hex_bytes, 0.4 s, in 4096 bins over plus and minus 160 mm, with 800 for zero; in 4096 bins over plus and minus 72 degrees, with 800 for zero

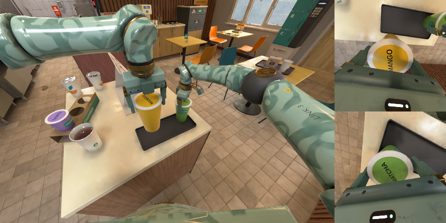R 93 440 489, 0 100 1, -44 1 -90, 110. L -66 262 292, 1 100 0, 92 -1 38, 99. Base. Camera 564, 0 71 70, 100 0 0

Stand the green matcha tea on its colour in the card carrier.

8017FF80880080080009580080080080080080023A800800800
